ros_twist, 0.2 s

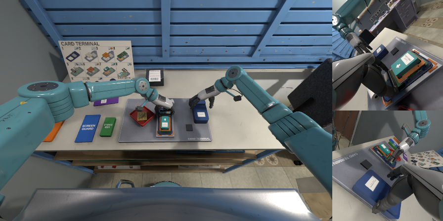R 523 -191 73, 0 1 -100, -1 100 1, 92, tips 15 -7 124, 21 100 126, 4 100 125. L 484 4 56, 1 -2 -100, -1 100 -2, 35, tips 14 -11 124, 15 -78 125, 6 -45 63. Base. Head 0 54. Camera 118 0 599, 58 0 -81, 0 -100 0

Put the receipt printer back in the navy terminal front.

right_twist: {linear: {x: 0.000, y: 0.000, z: 0.000}, angular: {x: 0.00, y: 0.00, z: 0.00}}
right_gripper: {position: 0.092}
right_thumb: {thumb_x: 0.000, thumb_y: 0.000, thumb_z: 0.000}
right_index: {index_x: 0.000, index_y: 0.000, index_z: 0.000}
right_middle: {middle_x: 0.000, middle_y: 0.000, middle_z: 0.000}
left_twist: {linear: {x: 0.002, y: -0.010, z: 0.033}, angular: {x: 0.00, y: 0.00, z: 0.00}}
left_gripper: {position: 0.020}
left_thumb: {thumb_x: 0.000, thumb_y: 0.000, thumb_z: 0.000}
left_index: {index_x: -0.001, index_y: -0.007, index_z: 0.002}
left_middle: {middle_x: 0.000, middle_y: 0.000, middle_z: 0.000}
cmd_vel: {linear: {x: 0.000, y: 0.000}, angular: {z: 0.00}}
head: {pan: 0.00, tilt: 0.00}
